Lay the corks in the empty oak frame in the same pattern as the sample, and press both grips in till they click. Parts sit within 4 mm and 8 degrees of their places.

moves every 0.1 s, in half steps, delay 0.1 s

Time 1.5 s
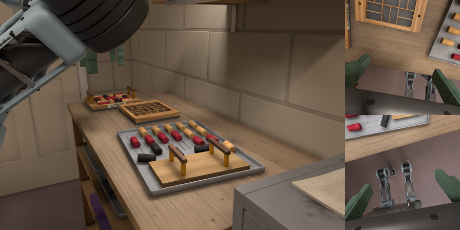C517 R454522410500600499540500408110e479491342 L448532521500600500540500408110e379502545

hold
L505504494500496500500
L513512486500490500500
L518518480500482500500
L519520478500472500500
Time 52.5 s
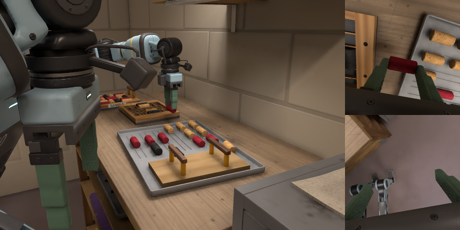C517 R472547324499600500502500400110e423522274 L497572518500600500541500409048e427526550

L488502600502496501500e460502521
L487504597502496501500e464502519
L490506583500496500500e471506513
L491508567e479506509
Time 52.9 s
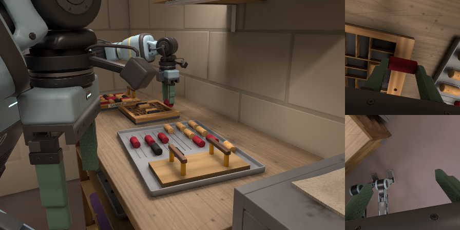C517 R472547324499600500502500400110e423522274 L494573538500600500544500410048e419527554

L495508545501498498500
L497508528
L498506513
hold
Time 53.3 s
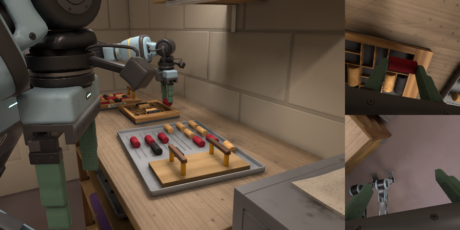C517 R472547324499600500502500400110e423522274 L493575545500600500544500410048e417528555

hold
hold
L500512500
L499524502
L499532502
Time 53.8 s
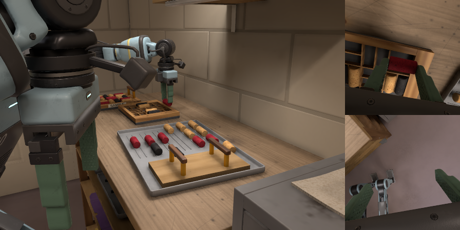C517 R472547324499600500502500400110e423522274 L493576545500600500544500410048e417528555

L500530500
L500524500
L500520500
hold
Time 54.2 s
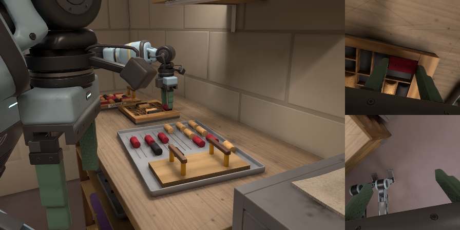C517 R472547324499600500502500400110e423522274 L493582545500600500544500410048e417530555

L500504500
hold
hold
L500500500500500500512
hold
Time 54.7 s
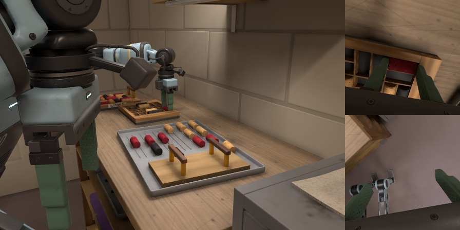C517 R472547324499600500502500400110e423522274 L493583545501600500544500410049e417530555

hold
hold
L501496498
L501482496
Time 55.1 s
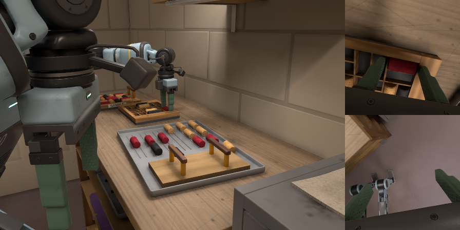C517 R472547324499600500502500400110e423522274 L493583545500600500544500410060e417530555

L503466490
L511462464500502500500
L518464437499504502500
L523476416500504503500e542484483
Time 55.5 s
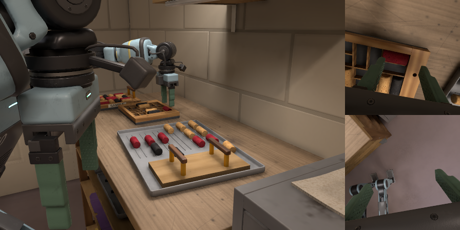C517 R472547324499600500502500400110e423522274 L495576538500600500543500410060e420528554

L524488409500506500500e547484479
L525494403500506500500e547488475
L527498404500506500500e550492472
L526500405500506500500e552492468
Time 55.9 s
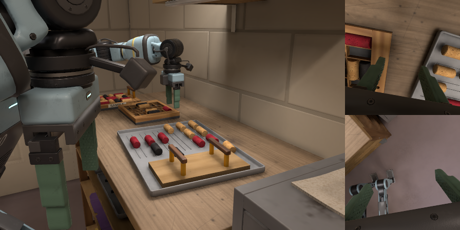C517 R472547324499600500502500400110e423522274 L501574517500600500539500408060e431525548

L524504409500506500500e548494468
L521506422e546496467
L518508437498502499500e537498472
L511510457498502499500
